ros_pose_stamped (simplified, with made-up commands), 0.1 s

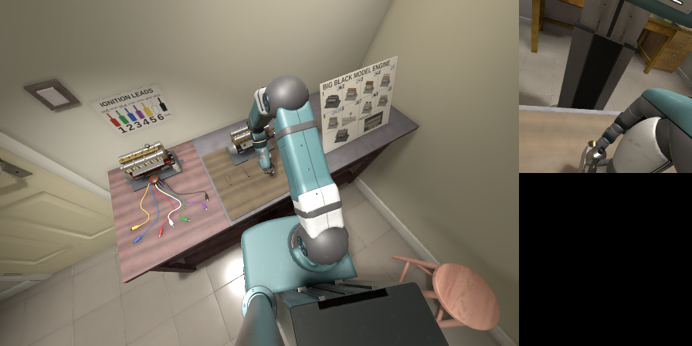R 442 38 966, -1 -31 -95, -97 24 -7, 7, tips 15 31 125, 16 61 126, 6 44 68. Base. Head -9 60. Camera 6 163 1709, 49 -8 -87, -16 -99 0
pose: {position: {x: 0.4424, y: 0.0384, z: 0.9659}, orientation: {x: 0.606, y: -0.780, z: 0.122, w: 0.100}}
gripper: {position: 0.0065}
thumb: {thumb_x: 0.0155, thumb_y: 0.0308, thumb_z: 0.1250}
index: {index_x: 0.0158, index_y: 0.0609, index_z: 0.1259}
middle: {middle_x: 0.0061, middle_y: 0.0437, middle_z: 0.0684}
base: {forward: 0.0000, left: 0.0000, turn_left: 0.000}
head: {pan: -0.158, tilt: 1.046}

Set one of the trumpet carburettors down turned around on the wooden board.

pose: {position: {x: 0.4308, y: 0.0394, z: 0.9452}, orientation: {x: 0.644, y: -0.754, z: 0.088, w: 0.099}}
gripper: {position: 0.0000}
thumb: {thumb_x: 0.0156, thumb_y: 0.0363, thumb_z: 0.1238}
index: {index_x: 0.0163, index_y: 0.0552, index_z: 0.1248}
middle: {middle_x: 0.0061, middle_y: 0.0435, middle_z: 0.0688}
